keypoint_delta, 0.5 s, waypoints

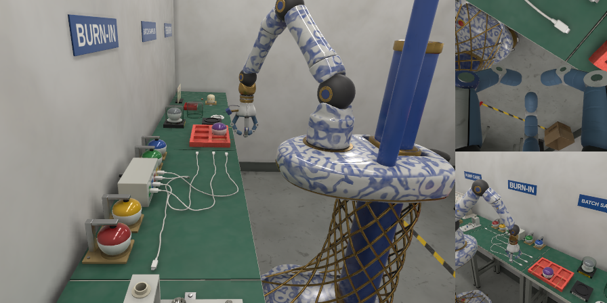R 92 436 1285, 1 100 -6, -4 6 100, 28, tips 0 -22 133, 19 11 133, -19 11 132. Base. Camera 535, 1 37 93, 100 -4 0

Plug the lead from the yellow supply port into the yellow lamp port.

R500500500t500500500i500500500m499500500 B546496501
